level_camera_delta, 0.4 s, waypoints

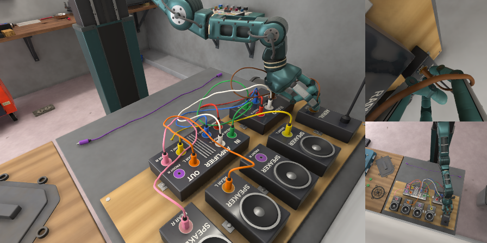R 352 368 515, 70 60 -39, 53 -80 -29, 27, tips 0 29 106, 15 9 152, -16 9 152. Base. Camera 436, -5 61 79, 100 8 0

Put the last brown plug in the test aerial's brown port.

R446436534493498504499t500500500i500500500m501500500 B500500500
